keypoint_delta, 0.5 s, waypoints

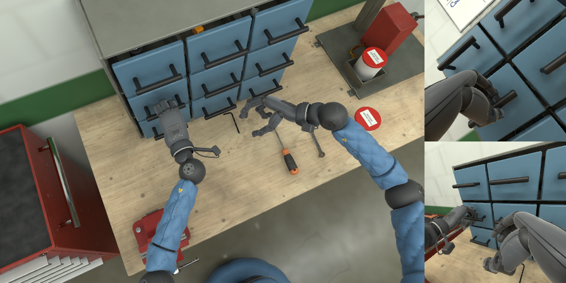R 128 820 370, -66 69 -28, -51 -15 85, 44, tips 17 16 124, 26 77 124, 6 77 124, -13 40 66. L -110 859 429, -32 64 70, 27 77 -58, 11, tips 16 -32 124, 25 -59 123, 6 -59 123, -14 -62 121. Camera 1111, 2 93 36, 100 -2 0

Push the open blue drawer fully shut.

R500500500502500496497499504t500500500i499499500m500500500r500500500 L504495491508526480491478517t501515499i502484502m500484501r499488500
